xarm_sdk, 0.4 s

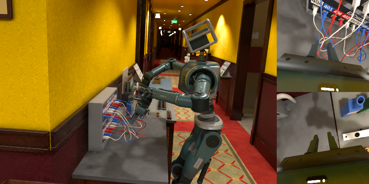R 459 -285 160, 34 0 -94, 1 -100 0, 30. L 438 311 180, 48 -20 -85, 1 -97 24, 29. Base. Camera 283 1740 645, 9 -98 -20, -99 -10 4
right.set_servo_cartesian([458.8, -284.6, 160.2, 179.8, -19.9, 0.4])
right.set_gripper_position(228)
left.set_servo_cartesian([438.0, 311.5, 179.6, 164.6, -27.6, 7.6])
left.set_gripper_position(222)
base.move(0.0, 0.0, 0.0)

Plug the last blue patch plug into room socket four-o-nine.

right.set_servo_cartesian([458.8, -284.5, 160.2, 179.8, -19.9, 0.4])
left.set_servo_cartesian([430.1, 418.1, 166.2, 175.0, -22.8, 2.2])
base.move(0.2, 0.0, 0.0)
